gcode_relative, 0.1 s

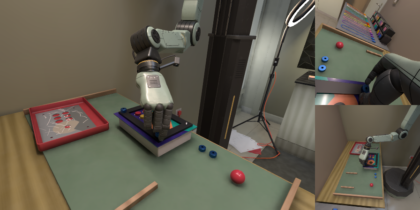R 397 451 894, 0 0 -100, 5 100 0, 13, tips 19 34 149, 20 79 150, 8 52 89, -13 48 79. Base. Camera 525 861 1166, -26 -87 -41, -96 27 3

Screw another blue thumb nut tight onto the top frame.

G91 G1 X0.0 Y0.0 Z0.0 A0.1 B0.2 C7.4 S13.5
